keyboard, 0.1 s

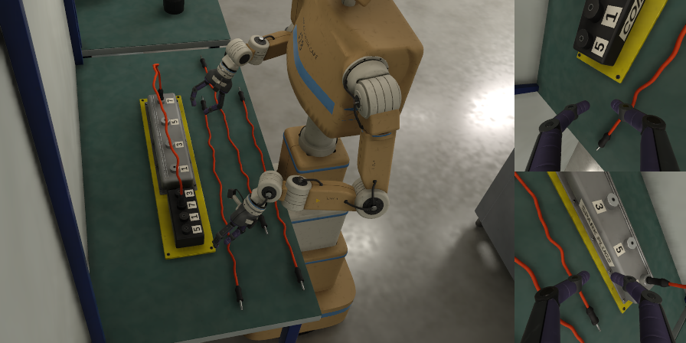R -62 1391 1447, -49 84 -22, -86 -42 29, 31, tips 0 -24 146, 0 24 147. L 32 1411 923, -49 84 -23, 62 52 59, 31, tips 0 24 146, 0 -24 147. Base. Camera 1501, 7 76 64, 100 -9 0

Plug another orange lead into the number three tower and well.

R> d1 f8 w11 i4 q2 l3 L> d3 f6 s13 k2 e2 l5
